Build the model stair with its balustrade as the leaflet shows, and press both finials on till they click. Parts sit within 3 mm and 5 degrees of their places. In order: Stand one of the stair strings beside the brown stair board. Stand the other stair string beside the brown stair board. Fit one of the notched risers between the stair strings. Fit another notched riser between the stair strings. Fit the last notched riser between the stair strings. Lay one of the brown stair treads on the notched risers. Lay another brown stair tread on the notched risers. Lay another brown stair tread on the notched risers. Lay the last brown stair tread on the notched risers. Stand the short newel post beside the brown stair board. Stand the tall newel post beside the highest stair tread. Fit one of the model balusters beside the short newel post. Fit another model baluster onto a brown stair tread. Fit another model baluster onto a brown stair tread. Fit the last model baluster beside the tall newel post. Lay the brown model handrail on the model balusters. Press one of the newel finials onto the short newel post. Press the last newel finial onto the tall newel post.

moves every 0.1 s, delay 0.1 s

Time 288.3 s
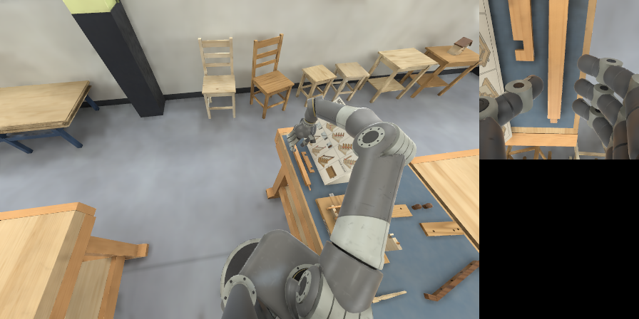C557 R590697404500600499401500487036t500469676i530529678m500529678r470529678e593586315

R501505501
hold
hold
hold
R500503500
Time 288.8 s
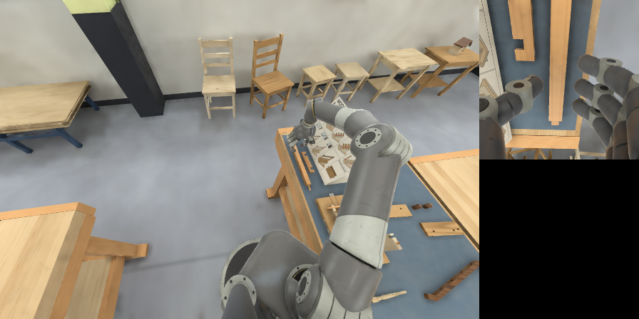C557 R591699405500600500401500487036t500469676i530529678m500529678r470529678e593587316

R500507500
R500512501
R500515501501499500500
R500516500
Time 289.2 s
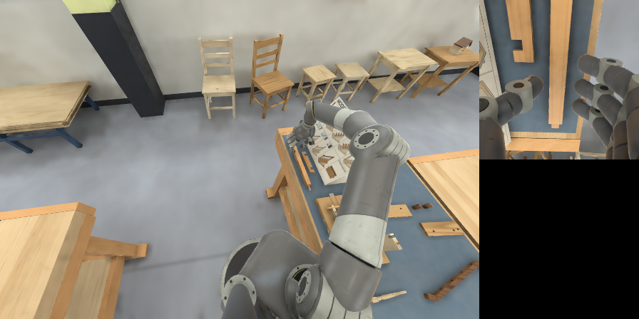C557 R591703405500600500401500487036t500469676i530529678m500529678r470529678e593590317

R500514500500500500500
R499512500
R499511500
R500508500
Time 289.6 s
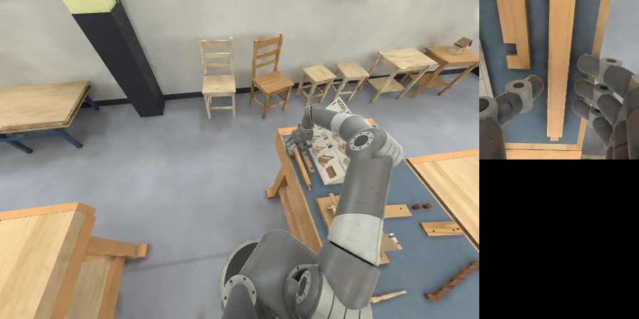C557 R590709405500600500401500487036t500469676i530529678m500529678r470529678e593593318

R501505500
R500502500
hold
Rt500503500i500496500m500496500r500497500
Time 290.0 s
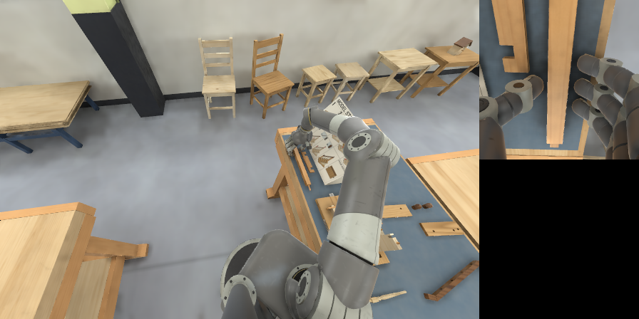C557 R591711405500600500401500487036t500469676i530529678m500529678r470529678e593594318

Rt500504500i500495500m500495500r500496500
hold
Rt500504500i500495500m500495500r500496500
Rt500504500i500495500m500495500r500496500
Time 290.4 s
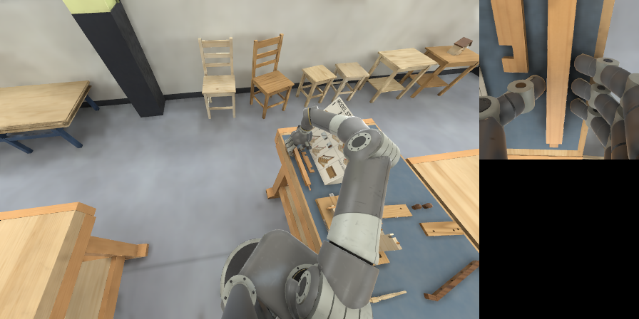C557 R590711405500600500401500487029t500472675i530525678m500524678r470526678e593594318

Rt500504500r500496500
Rt500499500i500495500m500495500r500496500
Ri500495500m500495500r500496500
Ri500500501m500501500r500496500
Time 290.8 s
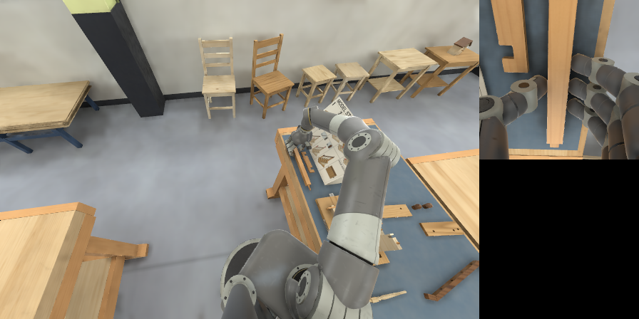C557 R590711405500600500401500487022t500473676i530519678m500519678r470520678e593594318

Ri500501500m500501500r500496500
Rm500502500r500496501
Ri500498499m500499500r500501500
Rt500511497i500493498m500494498r500496498
Rt500521492i500487496m500488496r500490496
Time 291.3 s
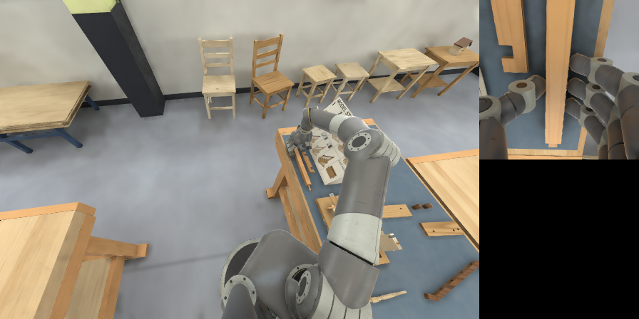C557 R590711405500600500401500487022t500473675i530518678m500519678r470518678e593594318

Rt500528488i500484494m500485494r500485494
hold
Ri500484494m500485494r500485494
Rt500526489
hold
